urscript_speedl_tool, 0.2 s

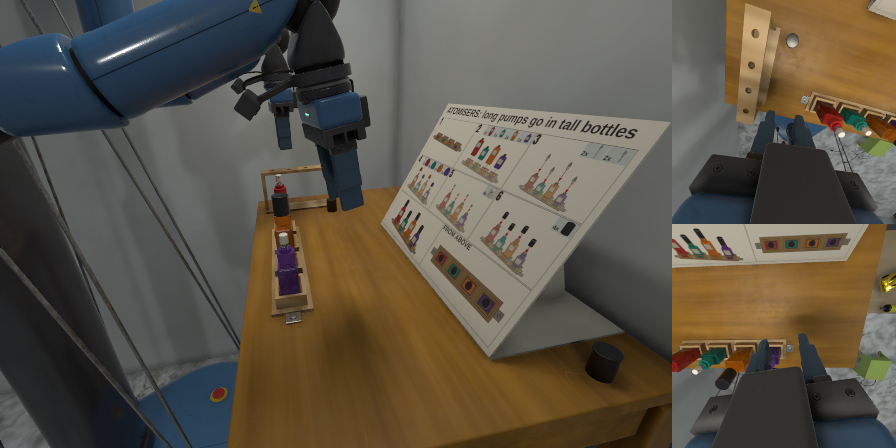R 4 132 405, 14 99 6, 33 1 -94, 41. L -131 123 788, 0 100 0, 26 0 -97, 27. Base. Camera 315, -2 40 92, 100 5 0

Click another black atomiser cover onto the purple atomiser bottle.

speedl(in_tool([0.090, 0.237, 0.026, 0.11, 0.31, -0.53]), a=5) # right
rq_move(144) # right
speedl(in_tool([0.000, 0.000, 0.000, 0.00, 0.00, 0.00]), a=5) # left
rq_move(182) # left
set_base([0.000, 0.000, 0.00])
